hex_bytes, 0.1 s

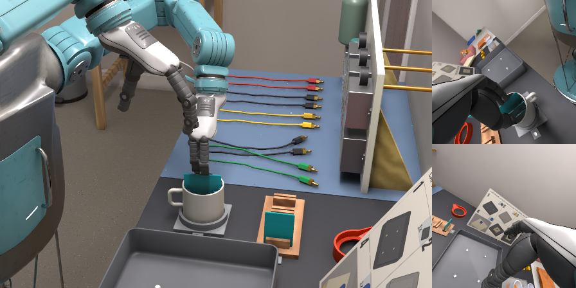R -85 424 823, 0 100 0, 87 0 -49, 96, tips 15 -12 123, 21 106 124, 4 106 125. L -26 658 1069, 1 99 10, 9 -10 99, 32, tips 15 -23 124, 21 -69 125, 4 -70 125. Base. Camera 788, 0 50 87, 100 0 0

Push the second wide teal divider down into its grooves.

8008008008008008000008008008008008008008008008008057F7852800800800A93800800800800800800800800800800800800
